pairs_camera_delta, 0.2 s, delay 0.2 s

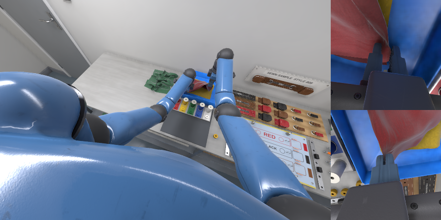R 311 -176 782, 0 47 88, 36 -82 43, 2. L 164 -148 896, 7 30 95, -35 90 -25, 15. Base. Camera 1564, 0 -47 -88

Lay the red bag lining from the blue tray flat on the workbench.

R: position x=+0 y=+0 z=-1 rotation rx=+0.1 ry=+0.0 rz=+0.0 grip=-2 | L: position x=+1 y=-3 z=+1 grip=-11 | base forward=+0 left=+0 turn_left=+0.0
